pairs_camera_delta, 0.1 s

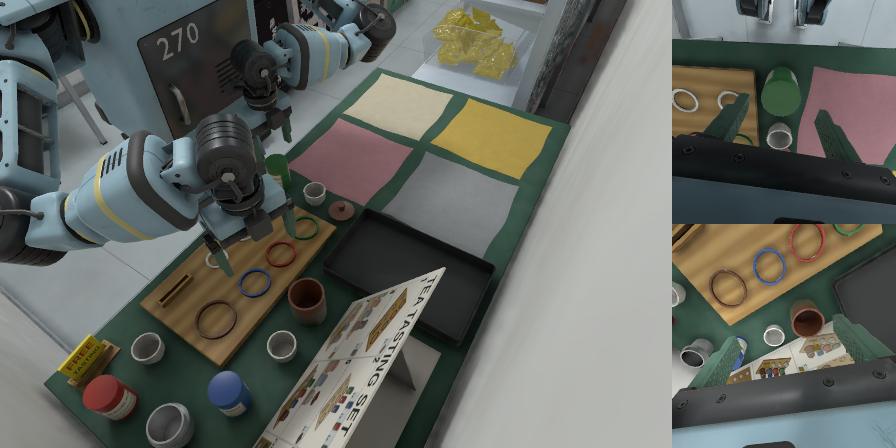R -125 40 646, 5 61 79, 78 -51 35, 110. L -148 -182 926, 6 62 78, 70 -59 41, 79. Base. Camera 729, -4 -62 -78

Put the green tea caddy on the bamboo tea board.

R: position x=+0 y=+0 z=+1 rotation rx=+0.0 ry=+0.0 rz=+0.0 | L: position x=+0 y=+20 z=+17 rotation rx=+0.2 ry=+1.2 rz=+2.3 | base forward=+0 left=+0 turn_left=+0.0
